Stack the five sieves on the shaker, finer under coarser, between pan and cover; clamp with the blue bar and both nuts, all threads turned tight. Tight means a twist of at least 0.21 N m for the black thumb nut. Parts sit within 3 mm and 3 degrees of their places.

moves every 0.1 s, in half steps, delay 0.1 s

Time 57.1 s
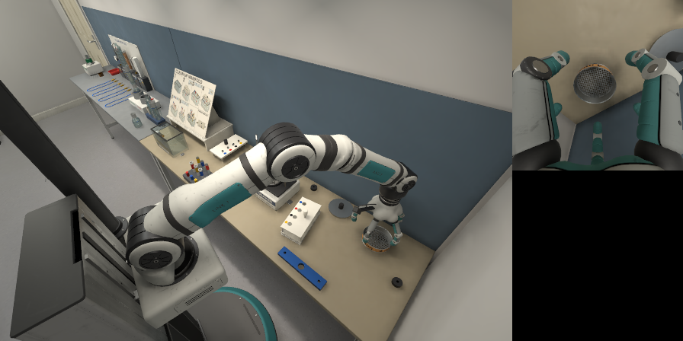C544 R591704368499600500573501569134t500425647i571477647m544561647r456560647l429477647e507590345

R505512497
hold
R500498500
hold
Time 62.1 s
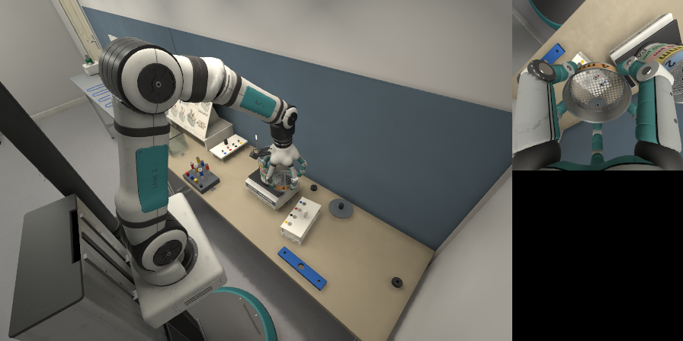C544 R505661405501600500573500568099t500441647i555481646m533545647r466545647l446481646e448541344

R424476575
R434480581
R448482583
R474488581
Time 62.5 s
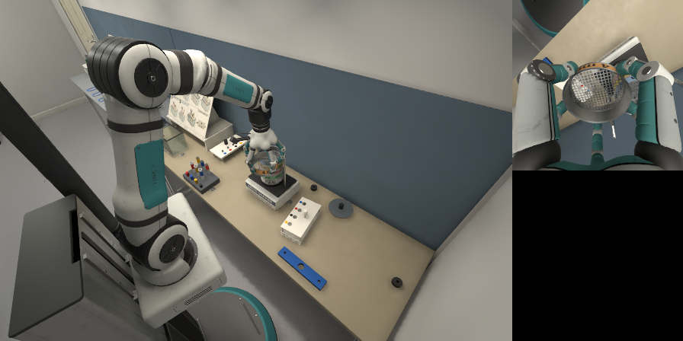C544 R492658420500600499573500568099t500441647i555481646m533545647r466545647l446481646e445541347

R497492573
R522496565
R537500555
R537502537
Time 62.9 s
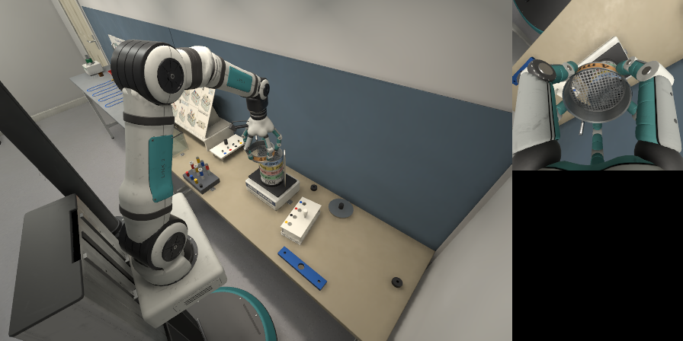C544 R494657437500600499573500568099t500441647i555481646m533545647r466545647l446481646e449547359

R524500521
R512498510i480509497l520509497
R504496503
hold
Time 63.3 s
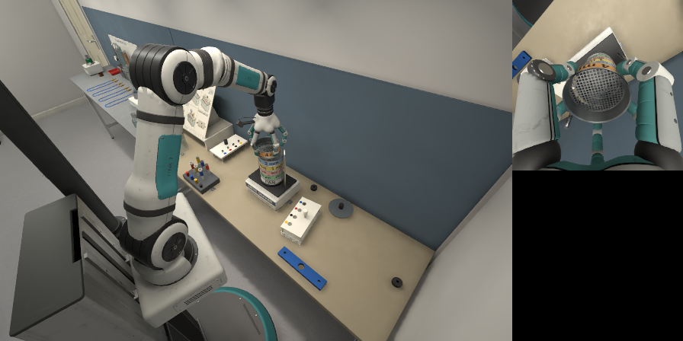C544 R498657441500600500573500568099t500441647i555481646m533545647r466545647l446481646e451549362

hold
R501498497
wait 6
R500496496
hold
hold
R498498496
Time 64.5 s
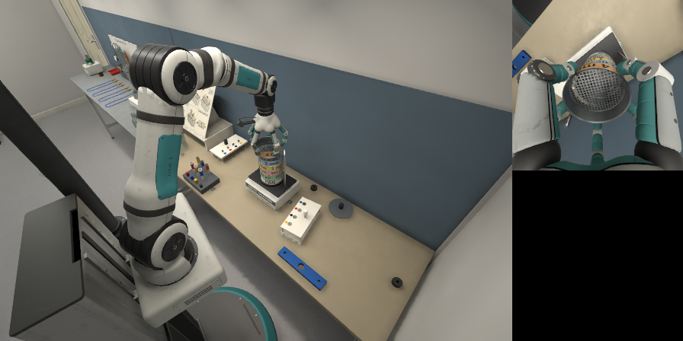C544 R498657441500600500573500569099t500441647i555482646m533545647r466545647l446481646e452549362

hold
R501498497
R504500500
R509504504
R510512506
R510518506
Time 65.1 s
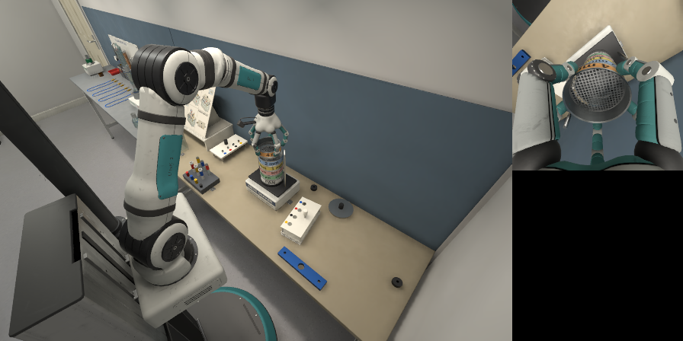C544 R499658441500600500573500569099t500441647i555482646m533545647r466545647l446481646e452550363

R505520502
R502518499
R498514496
R498512496
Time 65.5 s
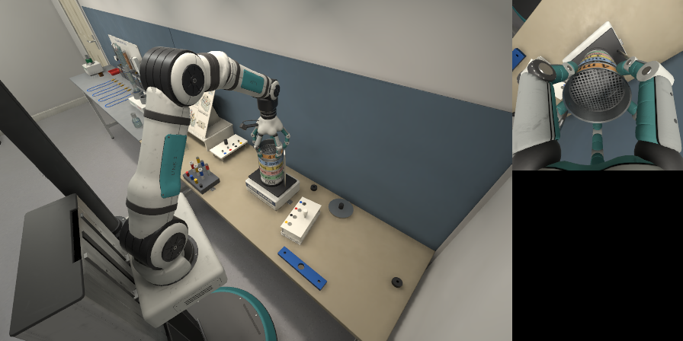C544 R501663443500600500573500569099t500441647i555482646m533545647r466545647l446481646e454552365

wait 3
Rt500507500i485506498m491488498r509489498l515507498
Rt500502500i495502500m497496500r503496500l505502500
Rt500499500i501500500m500501500r500501500l499500500
R499496498
R499494498t500499500m500501500r500501500
R500492496t500499500i501500500r499500500l499500500
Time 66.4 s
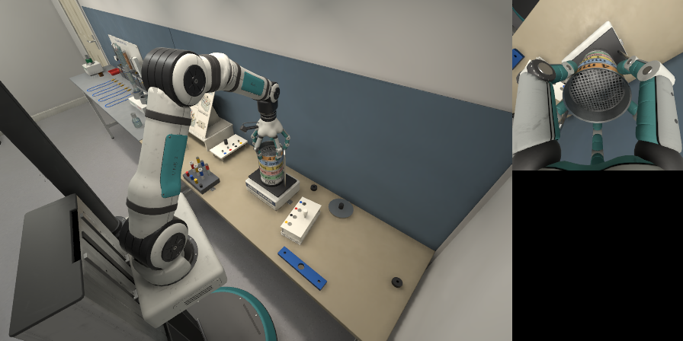C544 R501664443500600500573500569102t500440647i556481646m534547647r465547647l444481647e454552366

R500490496t500497500i503499500m502502500r498502500l497499500
R498484496t500494500i507498500m505506500r495506500l493498500
R499470498t500491500i509497500m507509500r494509500l491498500
R499456498t500493500i508498500l492498500
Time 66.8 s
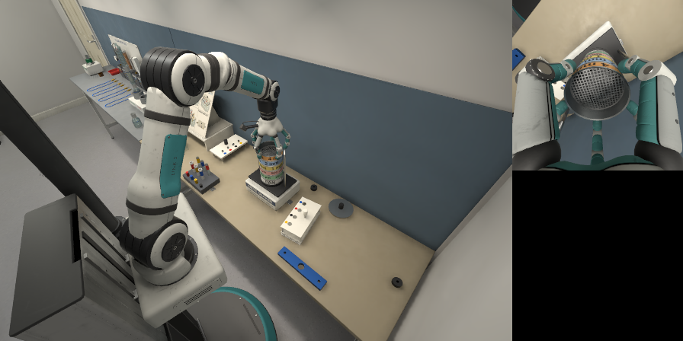C544 R501662443500600500573500569108t500437647i559480647m536549647r464549647l441480647e454552365

R500460496
R500474496i502500500l498500500
R499486498
hold
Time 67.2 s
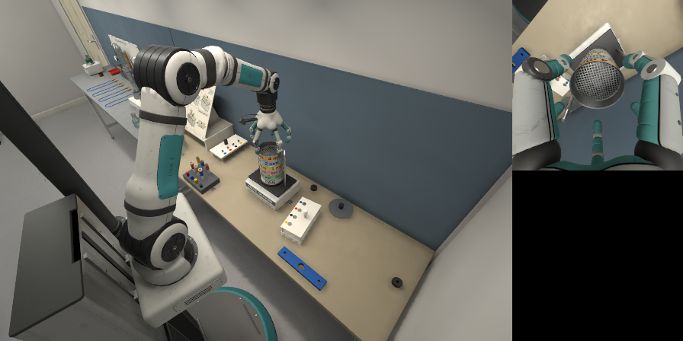C544 R501655442500600500573500569124t500430647i566478647m541556647r459556647l434478647e453550363

R499496498
hold
hold
R491498487t500505500i497501500m498498500r502498500l503501500
R479496477t500509500i493502500m496495500r504495500l506502500
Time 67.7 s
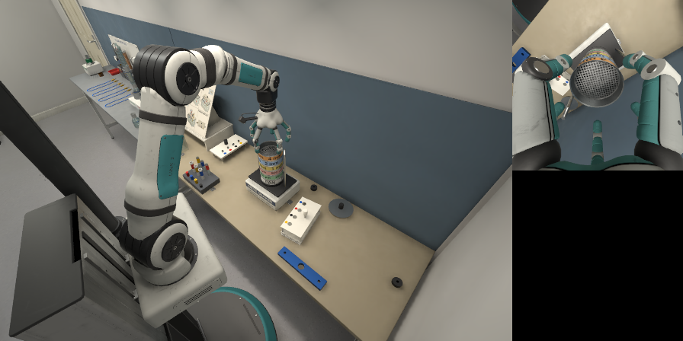C544 R501655443500600500573500569124t500430647i566478647m541557647r459556647l434478647e453550363

R462494461t500511500i490503500m494492500r506492500l510503500
R453494448t500509500i489504500m493491500r507491500l511504500
R461496437i489504500m493491500r507491500l511504500
R480498430t500504500i489504500m493491500r507491500l511504500
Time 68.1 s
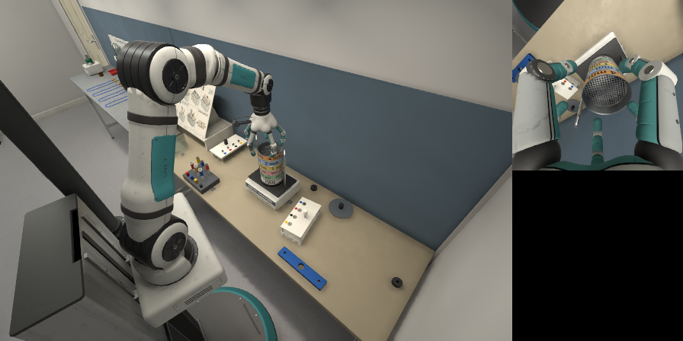C544 R494654436500600500573500568105t500441647i558481647m536550647r464549647l442481647e448545356

R503500427t500504500i489504500m493490500r507490500l511503500
R523502426t500506500i489504500m493490500r507490500l512503500
R541506427t500508500i488503500m493490500r507490500l512503500
R554508430t500510500i488503500m493490500r507490500l512504500
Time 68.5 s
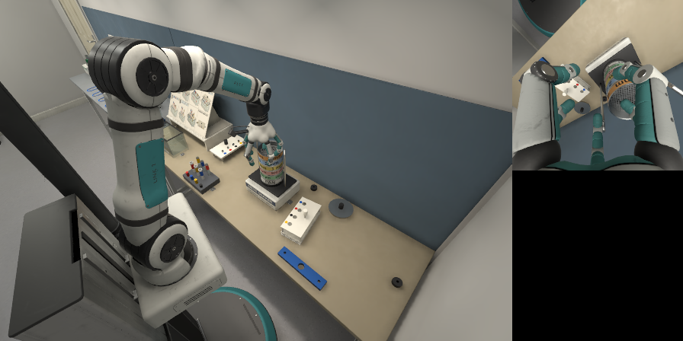C544 R493654421500600500573500569084t500446647i545486647m528539647r472539647l455485647e444541347

R563514439t500511500i490503500m494491500r503495500l506502500
R570522448t500511500i495502500m497495500r503495500l505502500
R577532458t500511500i497501500m498497500r503497500l504502500
R585538468t500503499i494502498m496495498r505494498l507502498
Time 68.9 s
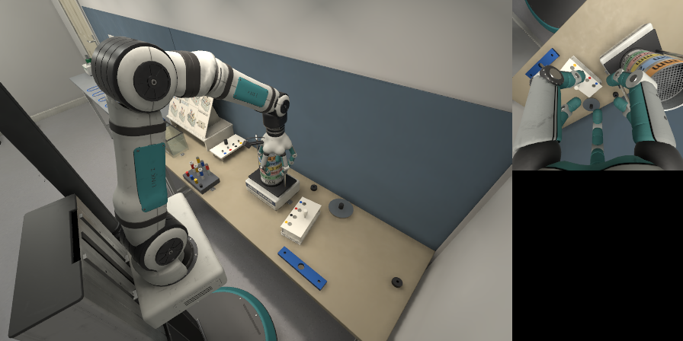C544 R509659407499600500573500569059t500460647i533489647m521529647r478530647l465488647e451542345

R587546478t500501500i499500500m499499500r501499500l501501500
R589550486t500503500r500499500l501500500
R590554492t500505499i496501499m498497499r502496499l504501499
R589556495t500501500i501500500m501501500r499500500l499500500
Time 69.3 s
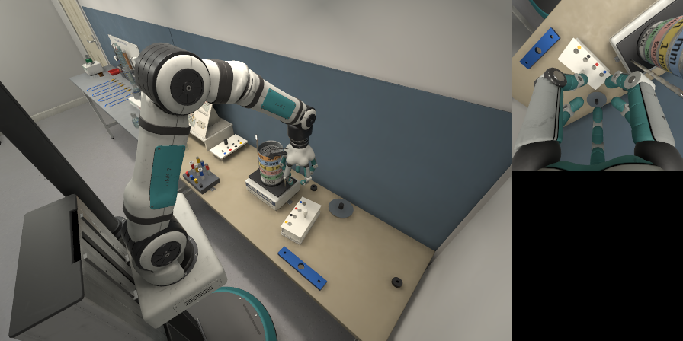C544 R528669403499600500573501569052t500464647i531490646m519527647r480527647l468490646e465550352

R587560498t500501500i500501500m500499500r501500500l501500500
R585562499i503499501m501502501r499502501l497499501
R582564503
R581566504
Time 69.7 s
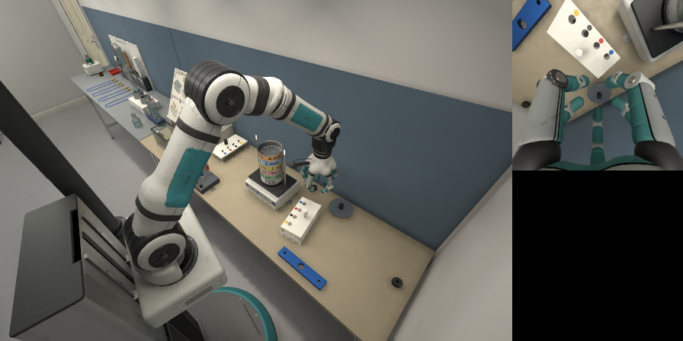C544 R545681403499600500573501569050t500466646i531490646m519526646r481526646l469490646e477559356

R580570506
R577572506
R565570505
R552564505
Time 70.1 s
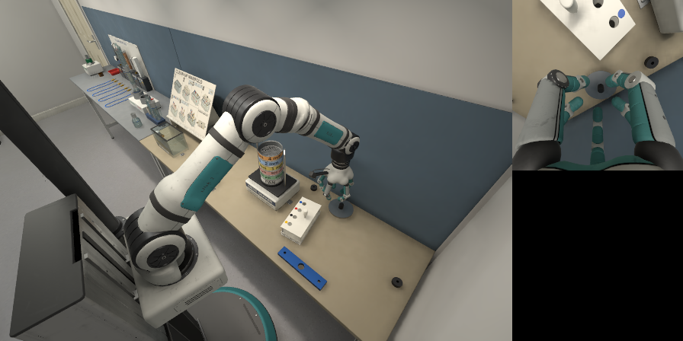C544 R562696405499600500573501569051t500466646i532489647m519527647r481527647l468489647e491575361

R533546503
R514528502
R504512498
R501504497
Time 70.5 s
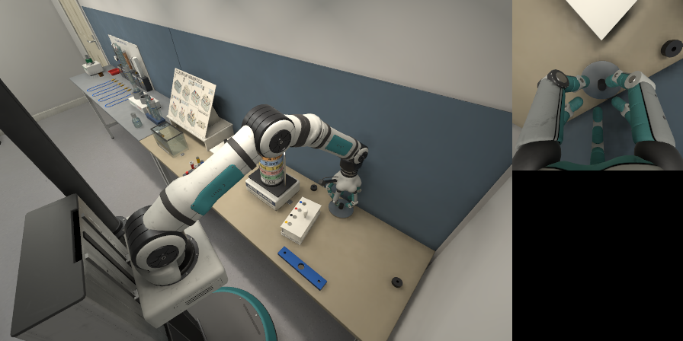C544 R570708406500600500573501569051t500467646i532489647m519527647r481527647l468489647e498587363

hold
R499500498
hold
hold
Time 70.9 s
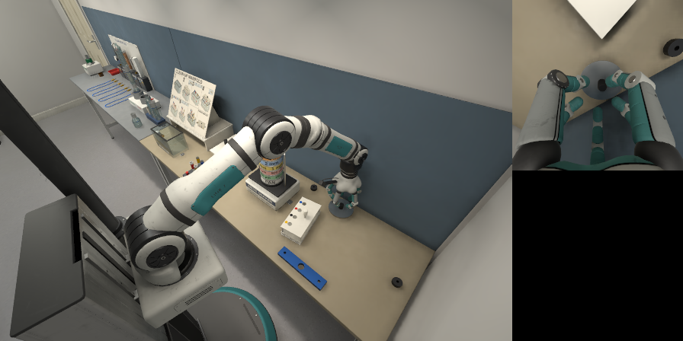C544 R570708406500600500573500569051t500467646i532489647m519527647r481527647l468489647e498588363

R497512499
R498528501
R498544501
R498548501
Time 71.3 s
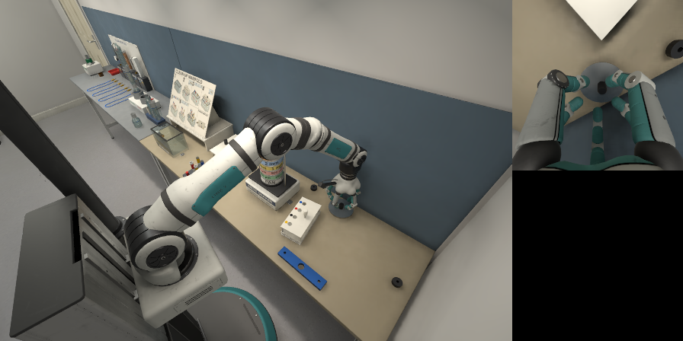C544 R570712406500600500573500569051t500467646i532489647m519527647r481527647l468489647e498590364

R497542499
R499526498
R499512498
R498506496
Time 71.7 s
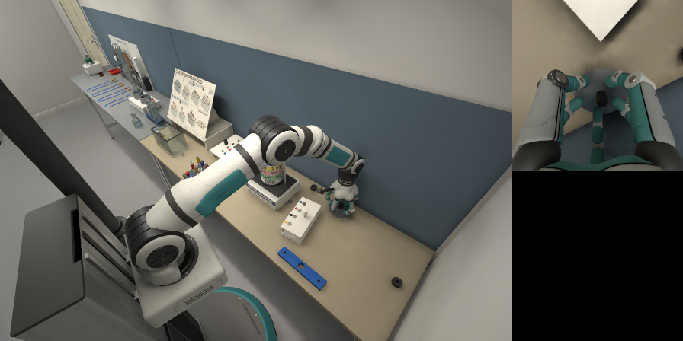C544 R570721406500600500573500569051t500467646i532489647m519527647r481527647l468489647e500596365

hold
R499498498
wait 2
Rt500501500i498501500m499498500r501498500l502501500
Rt500505500i495502500m497495500r503495500l505502500
Rt500508500i492503500m495493500r505493500l508503500
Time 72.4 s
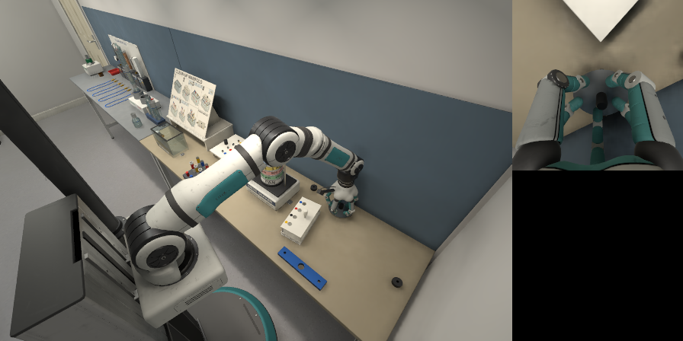C544 R570721406500600500573500569049t500467646i531490647m519526647r481526647l468490647e500596365

Rt500511500i490503500m493491500r507491500l510503500
Rt500511500i489504500m493490500r507490500l511504500
Rt500511500i488504500m493490500r504494500l512504500
Ri493502500m498498499r502498499l507502500
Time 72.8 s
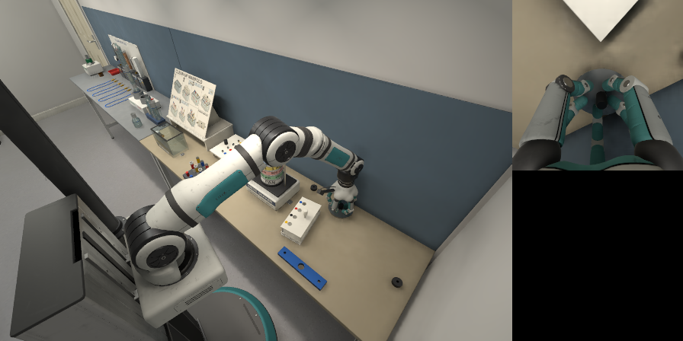C544 R570721406500600500573500569031t500478647i523493647m514519648r486519648l477493647e500596365

Rt500501498i496501497m495496496r505496496l503501497
Rt500508496i488504493m490488492r511486492l512504493
Rt500512493i483506489m487483489r514482489l518506489
hold
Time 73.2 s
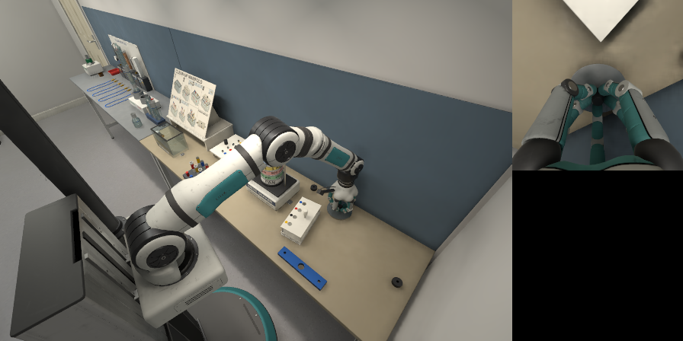C544 R570721406500600500573500569017t500484645i515495645m510513646r489514646l484495645e500596365

hold
hold
hold
R499486498
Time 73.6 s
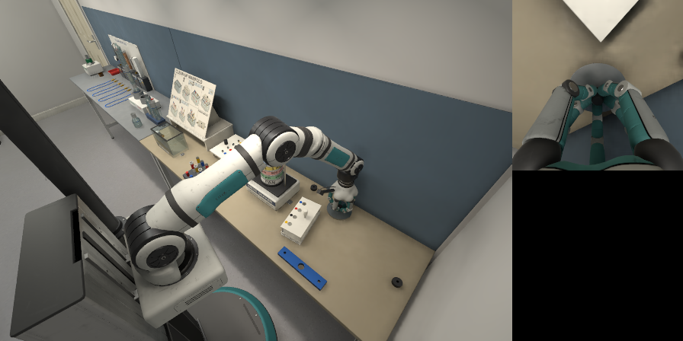C544 R570721406500600500573500569015t500485645i514495645m510512646r490512646l486495646e500596365

R499470498
R496444500
R491422505
R484404513
